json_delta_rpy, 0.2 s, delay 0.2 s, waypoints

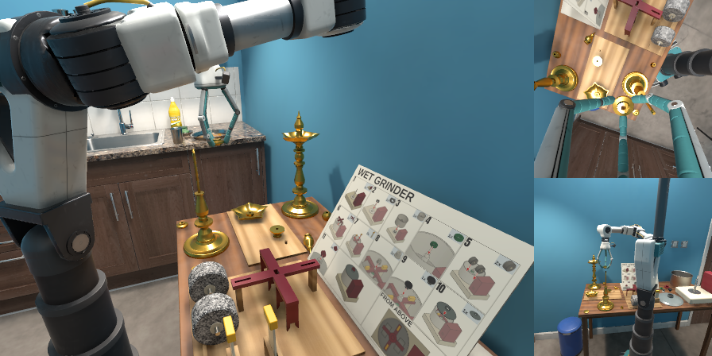R 409 -138 330, 0 0 -100, -49 87 0, 35, tips 0 -23 199, 21 13 199, -20 12 199. Base. Camera -297 -559 509, 87 34 -35, 34 -94 -5

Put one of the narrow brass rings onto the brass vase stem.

{"arm": {"position": {"x": -41.9, "y": 52.0, "z": 9.9}, "rotation": {"roll": -0.1, "pitch": 0.2, "yaw": 0.5}, "grip": 0.12, "thumb": {"thumb_x": 0.0, "thumb_y": 16.1, "thumb_z": -4.6}, "index": {"index_x": -20.5, "index_y": -12.7, "index_z": -7.4}, "middle": {"middle_x": 19.8, "middle_y": -11.8, "middle_z": -6.6}}, "base": {"forward": 0.2, "left": 0.2, "turn_left": 0.0}}
